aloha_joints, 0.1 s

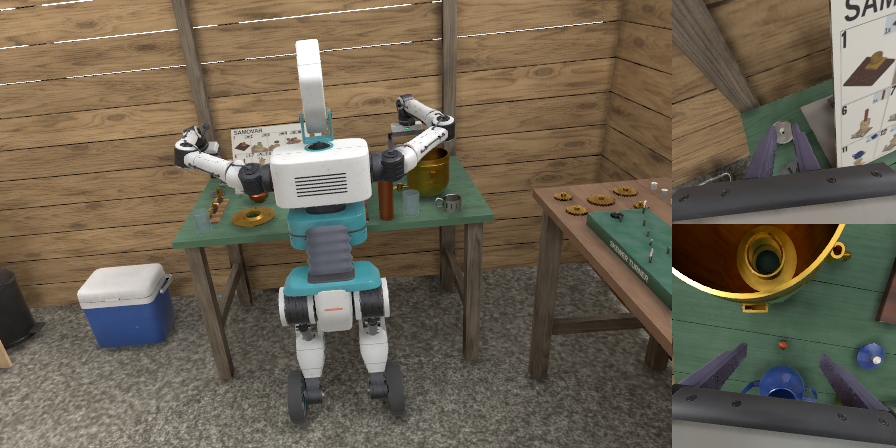R joints 103 49 -93 73 -84 99 -156, 540 -360 836, 0 0 -100, 0 100 0, 128. L joints 114 61 -120 58 121 -52 152, 662 510 861, 62 -17 -77, -27 -96 0, 26. Torso joints 176. Base. Camera -1606 -91 1619, 89 3 -45, -1 -100 -10
[1.989, 1.062, -2.088, 1.011, 2.118, -0.915, 2.655, 0.20, 1.796, 0.863, -1.630, 1.281, -1.462, 1.720, -2.719, 1.00, 0.176, 0.000, 0.000, 0.000]

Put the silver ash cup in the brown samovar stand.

[1.897, 1.075, -2.060, 0.997, 2.143, -0.856, 2.603, 0.20, 1.796, 0.863, -1.630, 1.281, -1.462, 1.720, -2.719, 1.00, 0.176, 0.000, 0.000, 0.000]
